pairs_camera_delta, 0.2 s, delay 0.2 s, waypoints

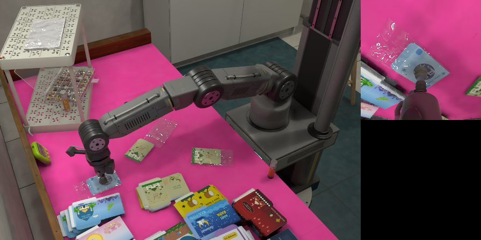R -240 191 1204, 1 74 67, 9 -67 74, 40. Base. Camera 953, 0 -74 -67

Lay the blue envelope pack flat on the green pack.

position x=+0 y=+5 z=+4 rotation rx=-0.1 ry=-0.1 rz=+0.1 grip=-40 | base forward=+0 left=+1 turn_left=+0.0
